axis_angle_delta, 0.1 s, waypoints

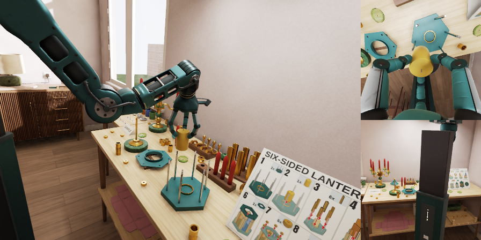R 435 333 261, 0 0 -100, -1 -100 0, 44, tips 0 -29 152, 26 15 152, -26 15 152. Base. Camera 489 -341 544, -10 94 -33, 99 14 9

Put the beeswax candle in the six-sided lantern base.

position: 0.5 -0.4 -0.2; rotation: -0.01 0.00 -1.00 2.2; gripper: 2.9; thumb: 0.0 1.5 -0.6; index: -2.1 -1.0 -0.9; middle: 2.1 -1.0 -0.9
base: 0.0 0.0 0.0
